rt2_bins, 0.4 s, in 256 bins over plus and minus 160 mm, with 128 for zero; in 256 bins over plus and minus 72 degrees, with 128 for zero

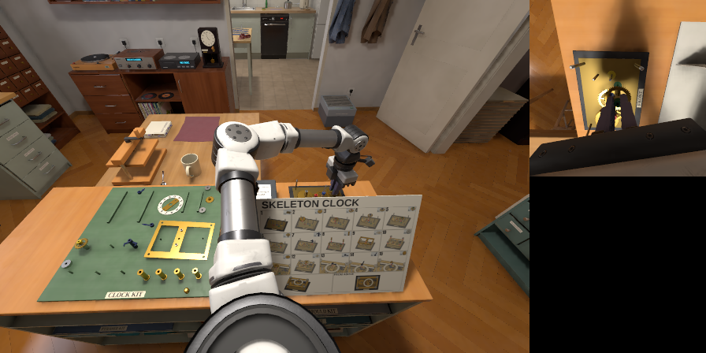R 735 -273 96, 0 0 -100, -97 -25 0, 11. Base. Camera 251 -2 662, 70 -2 -71, -3 -100 0

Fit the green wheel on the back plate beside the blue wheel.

0 128 128 119 128 128 128 255 128 128 128
